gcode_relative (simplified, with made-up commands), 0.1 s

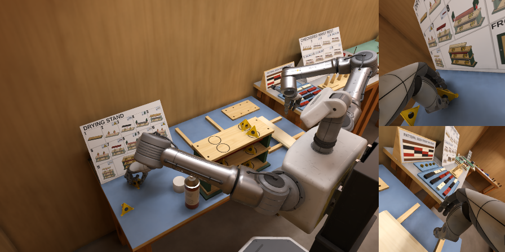R 421 -537 152, 0 0 -100, -2 -100 0, 40, tips 14 22 134, 26 79 136, 6 78 136, -11 44 71. L 701 338 23, 6 19 -98, -74 -65 -17, 22, tips 15 -31 134, 26 -69 136, 7 -69 136, -10 -44 68. Base. Camera -141 785 1085, 57 -54 -62, -70 -72 -1

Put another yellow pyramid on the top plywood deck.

T1 G91 G1 X0.0 Y0.0 Z0.0 A0.0 B0.0 C0.0 S39.9
T2 G91 G1 X0.0 Y0.3 Z5.2 A0.0 B0.0 C0.0 S7.4
